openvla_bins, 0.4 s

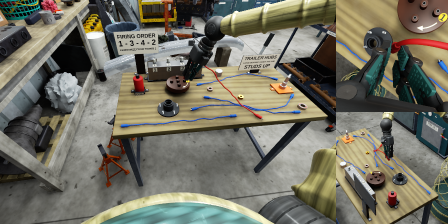R 101 -183 766, -36 59 72, 88 -5 48, 15. Base. Camera 620, 0 -69 -72

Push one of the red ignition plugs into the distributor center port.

126 97 161 167 105 91 1 128 128 128
